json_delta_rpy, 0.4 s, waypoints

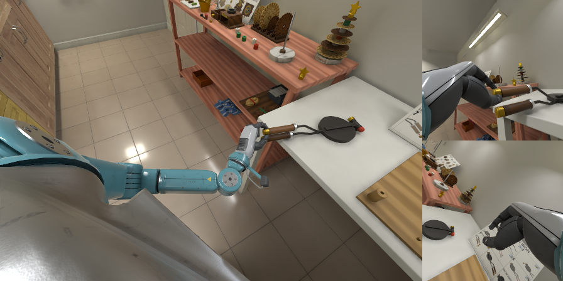R 624 -241 290, 49 11 -87, 84 19 50, 12, tips 15 28 124, 15 67 126, 6 44 74. L 553 138 69, 90 -20 -39, -44 -52 -73, 7, tips 16 -31 124, 16 -62 125, 6 -44 65. Base. Head 38 52. Camera 140 46 521, 48 38 -79, 62 -79 0

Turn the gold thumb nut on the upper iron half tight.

{"right": {"position": {"x": 0.0, "y": 0.0, "z": -0.1}, "thumb": {"thumb_x": -0.1, "thumb_y": -0.2, "thumb_z": 0.7}, "index": {"index_x": 0.6, "index_y": -0.3, "index_z": 0.0}, "middle": {"middle_x": -0.1, "middle_y": 0.4, "middle_z": -0.1}}, "left": {"position": {"x": -0.9, "y": -2.5, "z": -2.2}, "rotation": {"roll": 18.1, "pitch": -14.0, "yaw": -3.0}, "grip": 0.00, "thumb": {"thumb_x": -0.6, "thumb_y": -11.0, "thumb_z": -3.0}, "index": {"index_x": 2.0, "index_y": 11.7, "index_z": -3.6}, "middle": {"middle_x": 0.0, "middle_y": -1.0, "middle_z": -2.4}}, "base": {"forward": 0.1, "left": -0.2, "turn_left": 0.0}, "head": {"pan": 0.1, "tilt": 0.0}}
